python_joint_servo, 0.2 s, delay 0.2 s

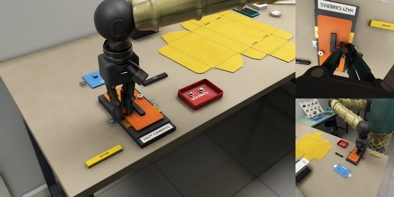R joints 106 16 77 94 -76 -81 -105, 722 115 49, 0 -1 -100, 1 100 -1, 14. Torso joints 471. Base. Camera 205 328 536, 67 -37 -64, -48 -88 1
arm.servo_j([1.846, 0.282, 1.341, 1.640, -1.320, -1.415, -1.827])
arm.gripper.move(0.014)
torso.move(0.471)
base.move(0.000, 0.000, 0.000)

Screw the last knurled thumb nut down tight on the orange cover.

arm.servo_j([1.853, 0.281, 1.334, 1.640, -1.310, -1.403, -1.751])
arm.gripper.move(0.008)
